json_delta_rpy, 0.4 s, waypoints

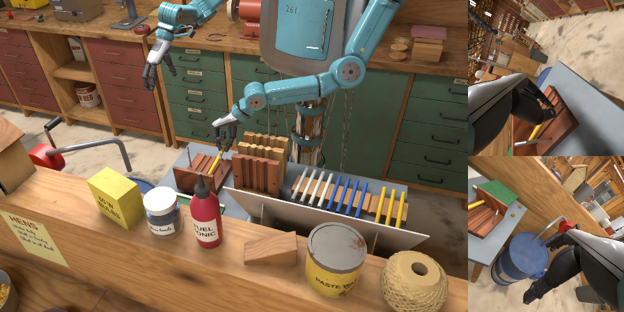R 441 -367 234, 0 0 -100, 100 0 0, 96, tips 15 -12 123, 21 106 124, 4 106 125. L 476 -84 73, 30 8 -95, -26 97 0, 0, tips 16 -36 124, 16 -58 125, 7 -45 62. Base. Camera 1190 554 835, -59 -49 -64, -60 80 -6

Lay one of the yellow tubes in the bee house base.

{"left": {"position": {"x": 5.4, "y": 2.4, "z": -15.4}, "rotation": {"roll": 0.0, "pitch": 0.0, "yaw": 0.8}, "thumb": {"thumb_x": 1.4, "thumb_y": -10.1, "thumb_z": -3.1}, "index": {"index_x": 1.5, "index_y": 9.7, "index_z": -3.4}, "middle": {"middle_x": 0.0, "middle_y": 0.0, "middle_z": -0.1}}}
